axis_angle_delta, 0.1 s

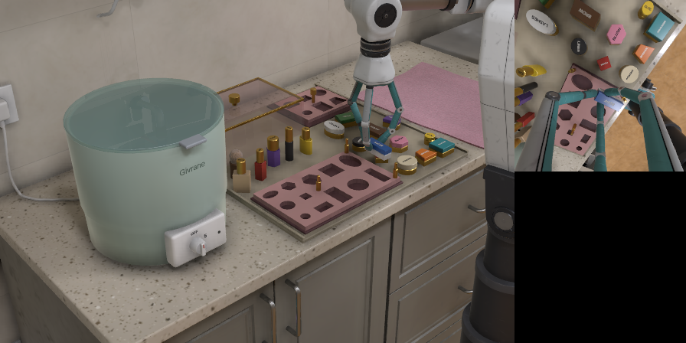R 399 -161 85, 0 0 -100, -98 18 0, 17, tips 0 -13 198, 13 8 199, -14 8 198. Base. Camera -387 1062 879, 58 -63 -51, -75 -66 -4

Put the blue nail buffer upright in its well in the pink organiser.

position: -1.2 1.6 -2.4; rotation: 0.75 0.66 -0.12 0.3; gripper: 0.2; thumb: 0.0 0.7 -0.2; index: -2.2 -0.7 -0.8; middle: 2.1 -0.6 -0.7
base: 0.0 0.0 0.0
